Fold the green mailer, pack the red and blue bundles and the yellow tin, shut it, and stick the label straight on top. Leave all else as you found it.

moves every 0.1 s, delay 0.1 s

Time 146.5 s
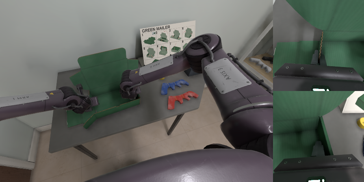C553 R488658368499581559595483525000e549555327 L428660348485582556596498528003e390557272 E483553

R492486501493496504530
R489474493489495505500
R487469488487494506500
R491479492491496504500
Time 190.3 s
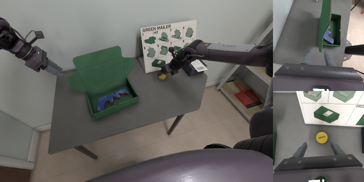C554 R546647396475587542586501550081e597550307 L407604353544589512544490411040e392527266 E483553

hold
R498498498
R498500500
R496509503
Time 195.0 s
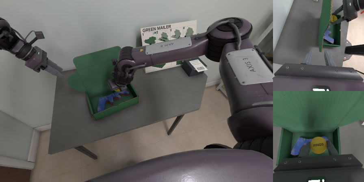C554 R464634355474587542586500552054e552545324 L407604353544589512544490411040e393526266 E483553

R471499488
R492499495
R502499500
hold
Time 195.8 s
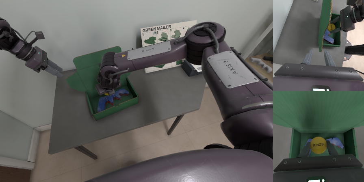C554 R456638352474587542586500552054e544548324 L407604353544589512544490411040e393527266 E483553

R501523499
R502523499
R502522499
R502517499
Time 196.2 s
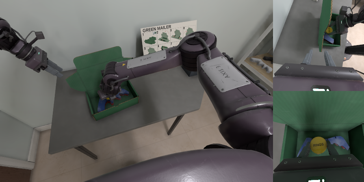C554 R456650352474587542585500552054e542555323 L407604353544589512544490411040e393527266 E483553

R501512499500500500517
hold
R501501499
hold
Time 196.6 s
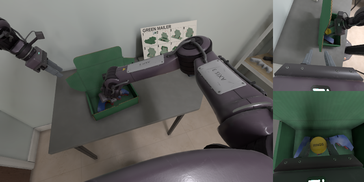C554 R456653352474587542585500552064e542557323 L407604353544589512544490411040e393527266 E483553

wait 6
R502499499
hold
R502499500
hold
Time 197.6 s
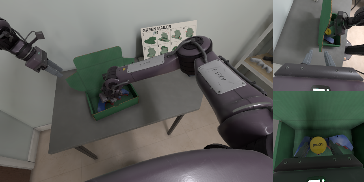C554 R457654352474587542585500552071e542557323 L407604353544589512544490411040e393527266 E483553

hold
R502475499
R505451499499501501469
R514446503490508508500
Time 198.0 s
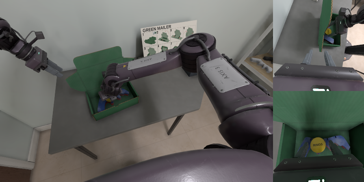C554 R458643352474587542586501551071e545552324 L407604353544589512544490411040e393527266 E483553

R524453507480515515500e548486499
R532457511473520520500e559494495 Le504504505
R536458513470523523500e561502489
R536459514469524524500e556505485
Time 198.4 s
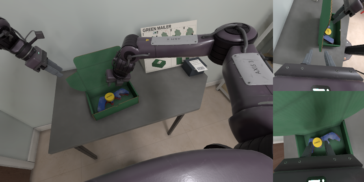C554 R470623357458589519590539518040e569548321 L407604353544589512544490411040e393527266 E483553

R534459514468523523500e546509485
R529461516467522520500e529506488
R524465519465521515500
R517466524462519510500
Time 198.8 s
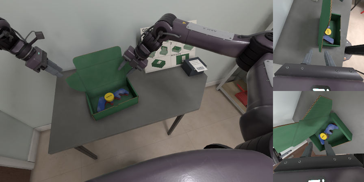C554 R482606365435576496571559463040e584550316 L407604353544589512544490411040e392527266 E483553

R512469525460517507500
R506472523461515505500e454483517
R502475523464513505500e445476516
R499479522472511503500e441480512
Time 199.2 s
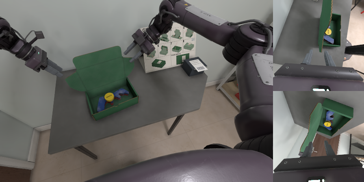C554 R486595376425559471553528420040e567544321 L407604353544589512544490411040e392527266 E483553

R496486518481507501500e444491508
R494492514485504500500e449503504
R493494513486503499500e455514502
R493494513486503499500e460526500
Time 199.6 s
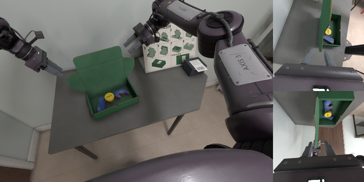C554 R484590384422551463546506411040e547543324 L407604353544589512544490411040e393527266 E483553

R495494511488502499500e465534498
R498498503493501500500e478527498
R501500497
hold
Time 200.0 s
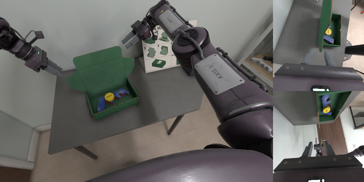C554 R482589388422547458545495411040e538552323 L407604352544589512544490411040e393527265 E483553

R502499495500501500500
hold
hold
hold
R499500493 L502502498
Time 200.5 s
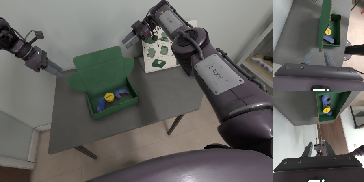C554 R482589388422547459544495410040e538552323 L407604353544589512544490411040e393527266 E483553

R489506486501500501500e509492501 L510513494504500502500
R479513479501500501484e514489502 L518525491507500504484
R478513478e506497501 L518527494506500502500
R481511484e496505500 L514523501
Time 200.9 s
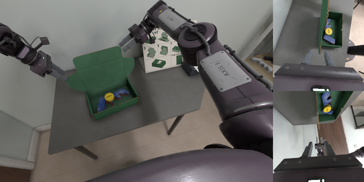C554 R477593384422547459544496410040e542548323 L411610351542589516544496410040e388529261 E483553

R489507491e493506499 L508514503
R497503496e494505499
Re496504499
R502498496500500500476 L501498497500500500476
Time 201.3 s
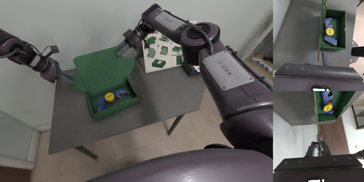C554 R471597381422547459544495410024e542548323 L415617352542589518544498410024e387533262 E483553

hold
hold
hold
hold
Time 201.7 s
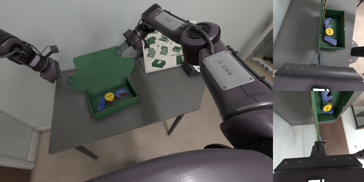C554 R471596381422547458545495411002e542548324 L415617352542589518544498410002e387533263 E483553

hold
hold
L501500499
R501500496 L501500500
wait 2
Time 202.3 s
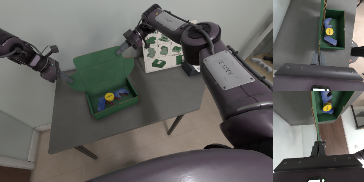C554 R471596381422547459544496411002e542548324 L415617352542589518544497410002e387533263 E483553

hold
R502502495511501506500
R503503491523501511500
R505505489529500514500
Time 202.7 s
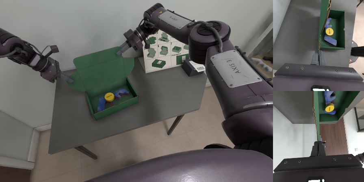C554 R472596380419547465544509411002e547547324 L415617352542589518544497410002e388533263 E483553

R505505490532500516500
R504507491536500518500
R504509491541500521500
R503511491544499522500
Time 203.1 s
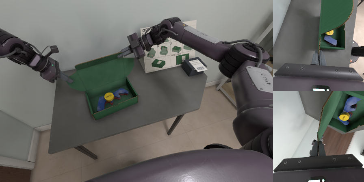C554 R473598376407535491532569435002e582564316 L414617352541589518544498410002e387533263 E483553

R503513492544499522500
R502513494544499522500 L502500499500500500500
R501513495541500520500
R500510497532500515500e492517498
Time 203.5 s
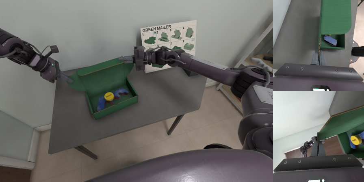C554 R475603374400503504503600493002e590577307 L415617352541589519544499410002e387533263 E483553

R499506498516500507500e491501506
Re493491509
R499501498e494488509
Re493488509
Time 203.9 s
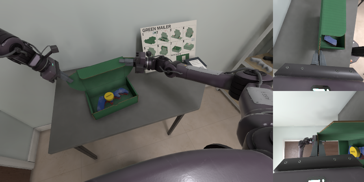C554 R475604374400496504496600507002e588576309 L415617352541589519544499410002e387533263 E483553

Re492488509
Re491489509
Re490490509
Re489490509
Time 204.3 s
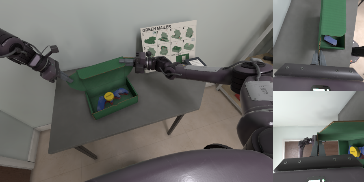C554 R475604374400496504496600507002e586569313 L415617352541589519544499410002e387533263 E483553

R499501498500499500538e486490510
R499500498497499498500e491490507
R500498498493499496500
R505495498483499491500
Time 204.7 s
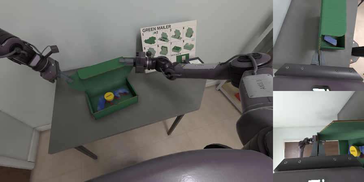C554 R475604374400498504498600504003e584565315 L415617352541589519544499410002e387533263 E483553

R513491499473500487500
R526487500476500488500
R536488500485498491500
R532491506502488488500
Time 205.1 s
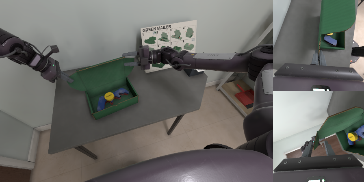C554 R485600374401516500516594470040e593554310 L415617352541589519544499410002e387533263 E483553

R521495511519476484500
R513496515526470482500
R511497515528469481500
R509497513529469482500
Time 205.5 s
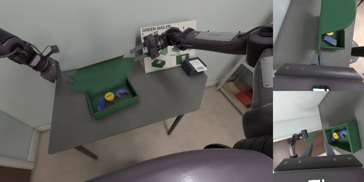C554 R493599380415545473544589513040e578541318 L415617352541589518544498410002e387533263 E483553

R508499512529468485500
R504501510529467492500
R501503508529466498500e457515509
R500505507529465502500e463523507
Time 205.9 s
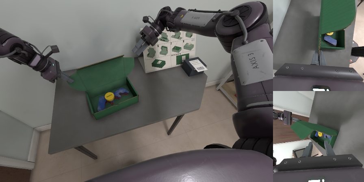C554 R496599386439570463534565568040e559538323 L415617352541589518544498410002e387533263 E483553

R499506506529465503500e465533505 L500500499
R498507505529466503500e467538503
R498509505528466503500e468538499
R498508505528466503500e469537498
